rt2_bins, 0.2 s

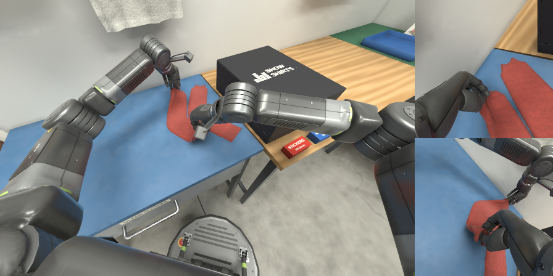R 439 114 213, 4 6 -100, 52 85 7, 0, tips 16 48 120, 19 61 126, 4 59 125, -13 54 122, -27 56 109. L 673 288 212, -4 -1 -100, -97 -23 4, 0, tips 15 -52 119, 23 -55 125, 3 -55 125, -12 -51 122, -27 -53 109. Base. Head 12 46. Camera 146 18 606, 56 14 -82, 21 -98 -3

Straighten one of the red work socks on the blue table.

0 128 126 134 128 128 123 255 128 128 128 128 128 128 128 128 128 128 128 128 128 128 128 134 129 134 128 128 126 255 128 128 128 128 128 128 128 128 128 128 128 128 128 128 128 128 128 128 128 128
